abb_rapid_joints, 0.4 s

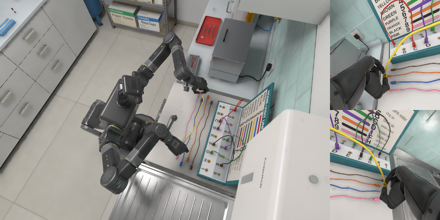R joints 151 39 -103 118 -94 86 -82, 505 -128 128, 10 9 -99, 94 -33 7, 1, tips 18 34 106, 19 57 108, 6 45 62, -10 44 55, -22 42 50. L joints 150 58 -103 121 81 -88 84, 507 246 127, 12 -8 -99, -92 -37 -8, 2, tips 16 -35 106, 18 -58 108, 6 -45 62, -10 -44 56, -22 -42 50. Torso joints 115. Base. Camera 589 -397 1222, -21 38 -90, 93 36 -7
T_ROB_R: MoveAbsJ [150.6,38.7,-103.5,117.6,-94.1,86.1,-82.4], vmax, fine, tool0;
T_ROB_R: g_MoveTo 1.5;
T_ROB_R: Set_thumb [17.7,34.3,106.1];
T_ROB_R: Set_index [18.5,56.9,108.1];
T_ROB_R: Set_middle [6.5,44.7,61.6];
T_ROB_R: Set_ring [-9.9,43.7,55.3];
T_ROB_R: Set_little [-22.2,42.4,49.9];
T_ROB_L: MoveAbsJ [149.7,58.2,-103.0,120.8,81.1,-88.2,83.8], vmax, fine, tool0;
T_ROB_L: g_MoveTo 1.8;
T_ROB_L: Set_thumb [16.2,-34.5,106.5];
T_ROB_L: Set_index [18.5,-57.5,108.3];
T_ROB_L: Set_middle [6.5,-45.2,62.3];
T_ROB_L: Set_ring [-10.4,-43.7,55.7];
T_ROB_L: Set_little [-22.2,-42.2,50.1];
Set_torso [114.7];
Set_base [0.0,0.0,0.0];

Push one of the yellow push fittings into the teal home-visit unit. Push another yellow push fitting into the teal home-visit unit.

T_ROB_R: MoveAbsJ [146.0,41.0,-100.1,118.7,-100.3,76.1,-68.6], vmax, fine, tool0;
T_ROB_R: g_MoveTo 0.0;
T_ROB_R: Set_thumb [19.1,45.5,99.6];
T_ROB_R: Set_index [20.7,45.3,101.3];
T_ROB_R: Set_middle [6.5,44.7,61.7];
T_ROB_R: Set_ring [-10.0,43.7,55.4];
T_ROB_R: Set_little [-21.9,42.4,49.9];
T_ROB_L: MoveAbsJ [145.2,60.9,-99.5,121.1,79.0,-77.5,96.3], vmax, fine, tool0;
T_ROB_L: g_MoveTo 0.2;
T_ROB_L: Set_thumb [18.2,-46.7,99.7];
T_ROB_L: Set_index [20.5,-45.6,101.2];
T_ROB_L: Set_middle [6.4,-45.1,62.4];
T_ROB_L: Set_ring [-10.5,-43.7,55.8];
T_ROB_L: Set_little [-21.8,-42.2,50.1];
Set_base [0.0,-0.1,0.0];
